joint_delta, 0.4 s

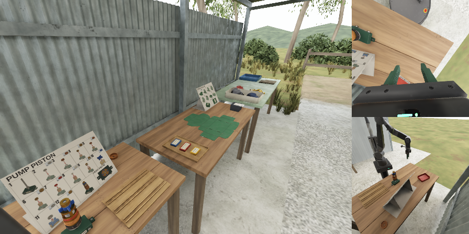R joints -55 24 90 0 66 9, 366 325 1085, 0 0 -100, -72 69 0, 56. Torso joints 508. Base. Head -37 26. Camera -95 -53 1581, 72 -54 -43, -60 -80 0

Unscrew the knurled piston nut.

R499500500500500501500 B550404448
